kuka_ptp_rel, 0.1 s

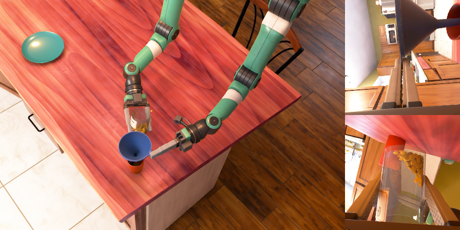R joints 10 4 81 75 -49 -97, 462 -101 90, 75 61 -25, -66 72 -21, 68. L joints -9 19 68 99 -21 -11, 569 17 189, 86 -51 1, 2 0 -100, 1. Torso joints 421. Base. Camera 1049 264 1355, -48 -19 -86, -47 88 6

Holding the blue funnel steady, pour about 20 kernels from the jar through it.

R: GRIP(58.1)
L: PTP_REL {A1 0.02, A2 0.90, A3 -4.26, A4 6.91, A5 -1.46, A6 -7.54}
L: GRIP(0.0)
